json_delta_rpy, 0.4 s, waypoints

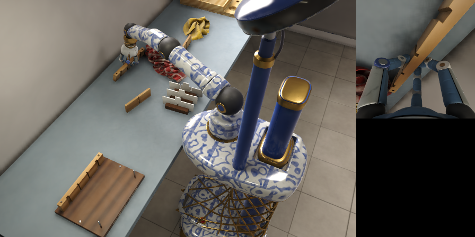R 729 -255 41, 27 -10 -96, 96 -3 27, 12, tips 0 -21 146, 5 9 141, -6 9 141. Base. Camera -184 900 1232, 30 -58 -76, -89 -46 -1

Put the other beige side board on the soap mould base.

{"arm": {"position": {"x": 0.4, "y": -0.1, "z": 10.7}, "grip": 0.00, "thumb": {"thumb_x": 0.0, "thumb_y": 29.1, "thumb_z": -16.9}, "index": {"index_x": -13.0, "index_y": -20.0, "index_z": -14.0}, "middle": {"middle_x": 13.0, "middle_y": -19.0, "middle_z": -13.0}}, "base": {"forward": 0.0, "left": 0.1, "turn_left": 0.0}}
